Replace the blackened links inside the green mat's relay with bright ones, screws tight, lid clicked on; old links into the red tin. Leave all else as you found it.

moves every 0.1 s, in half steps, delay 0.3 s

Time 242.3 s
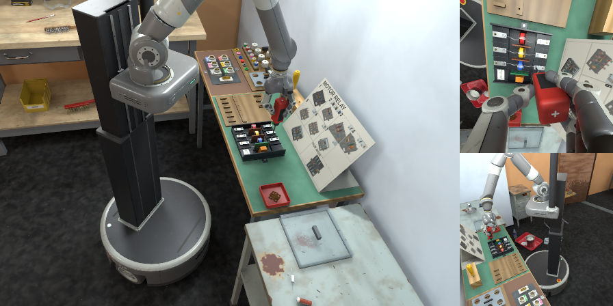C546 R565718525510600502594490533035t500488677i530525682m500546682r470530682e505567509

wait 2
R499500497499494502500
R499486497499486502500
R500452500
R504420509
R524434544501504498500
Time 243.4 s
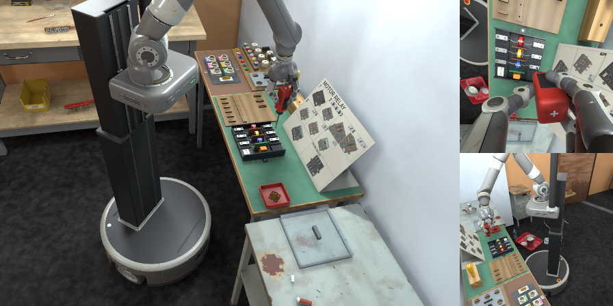C546 R571704534510599503592490537036t500487677i530525682m500546682r470530682e500563511

R566496611502510496500
R568500612502508496500
R567500609502508496500
R563498605502510496500
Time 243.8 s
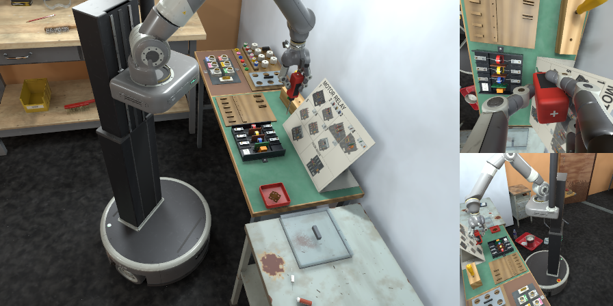C546 R588704562510600502595490528036t500487677i530525682m500546682r470530682e510573524

R557498595503508495500
R540506566502506496500
R521514533
R508510511502500496500
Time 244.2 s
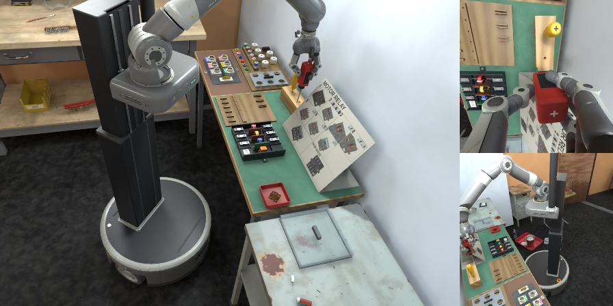C546 R602704585511599502597489522036t500487677i530525682m500546682r470530682e518588538

hold
R499496497
hold
hold
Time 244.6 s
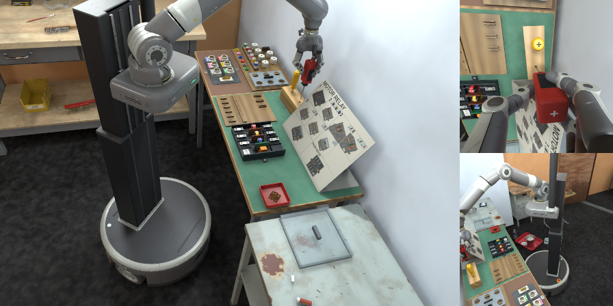C546 R604706587511599502597488521036t500487677i530525682m500546682r470530682e520593541

hold
R499496497
hold
hold
hold
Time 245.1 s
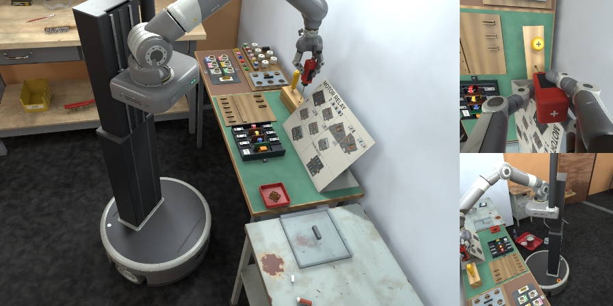C546 R604706587512599502597488521036t500487677i530525682m500546682r470530682e520593541

R499506502499500502500
R499516502496500503500
R499522502
R500522500
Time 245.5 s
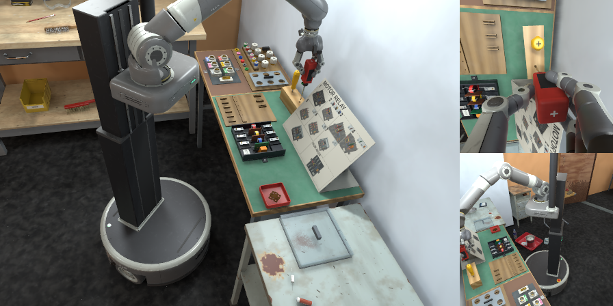C546 R604707587511599502597489521036t500487677i530525682m500546682r470530682e520594541

R498534499
R500548500
R500552500
R500546500
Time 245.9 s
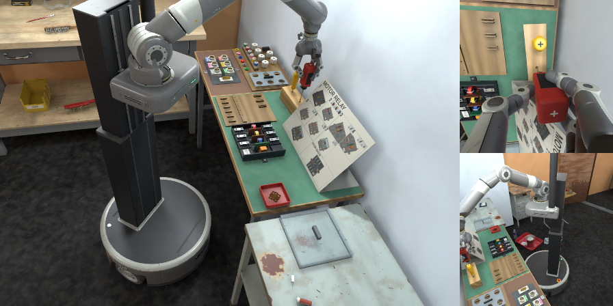C546 R604713587510599500597490522036t500487677i530525682m500546682r470530682e522598542

R498530499
R498516499
R498506499
hold
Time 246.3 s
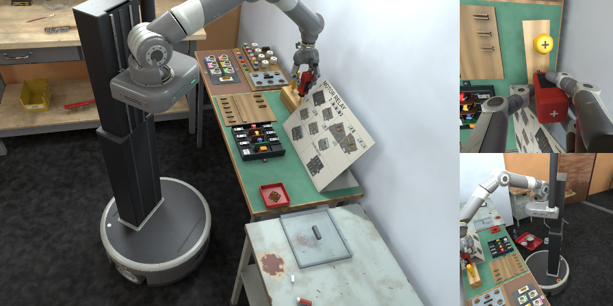C546 R604724587510599500597490522036t500487677i530525682m500546682r470530682e524603544

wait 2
R500498500t500514495i500501501m500472496r500503501
Rt500492505i500517504m500490501r500518503
Rt500460508i500540503m500517502r500534502
Rt500430501i500548500m500537497r500546499
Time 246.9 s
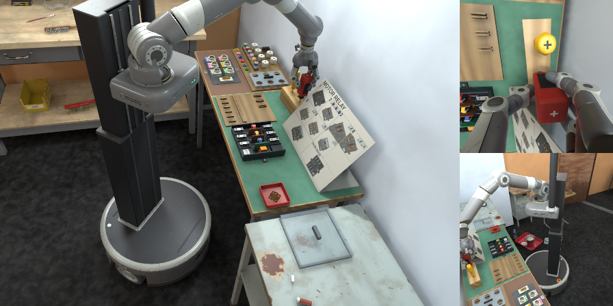C546 R604725587510599500597490522036t500487677i530525682m500546682r470530682e524604544

Rt500431495i500547494m500545494r500541495
Ri500534492r500531493
Rt500474492i500520494r500517495
hold
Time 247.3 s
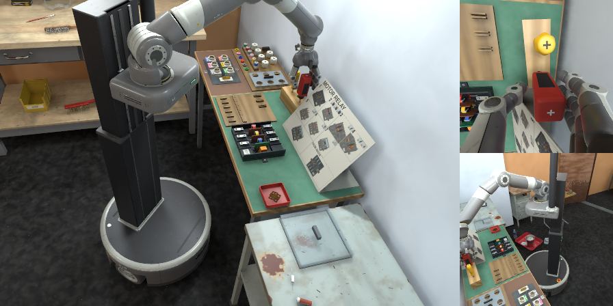C546 R604725587511599500597490522100t500444685i530564685m500568684r470567684e524604544

hold
R500468500500500504500t500506499i500492500m500492500r500492500
R500434500499500511500t500510499i500488500m500488500r500488500
R503404499500500513500t500510499i500489499m500489499
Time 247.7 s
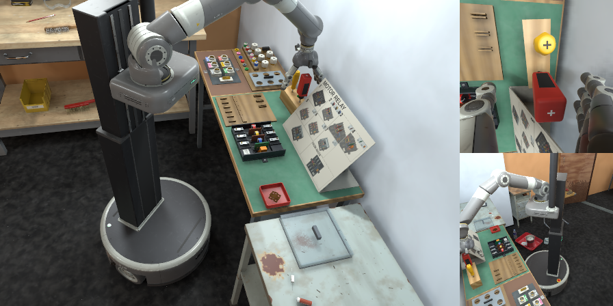C546 R604725587511599500597490522152t500409677i530590678m500590678r470590678e524604544

R502392496500500513500t500509499i500490499m500490499r500490499
R501392494499500511500t500507500i500489500m500489500r500490500
R498404486t500507500i500488500m500488500r500489500
R499432445t500507500i500487500m500488500r500489500
